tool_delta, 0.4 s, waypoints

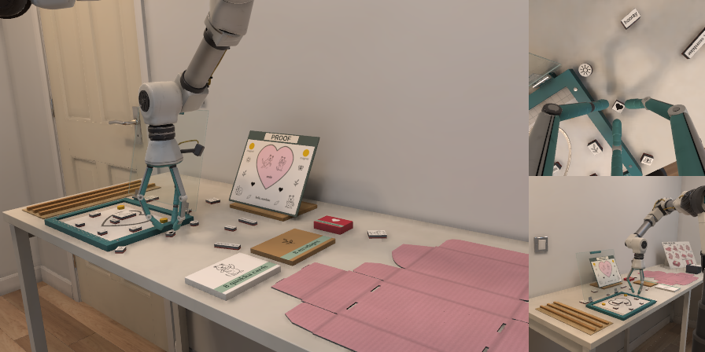R -238 365 1076, 0 100 0, -23 0 -97, 30, tips 0 -21 199, 18 11 199, -19 11 199. Base. Camera 394, -1 23 97, 100 4 0

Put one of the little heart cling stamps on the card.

R501499516499500499501t500500500i500500500m500500500 B500500500
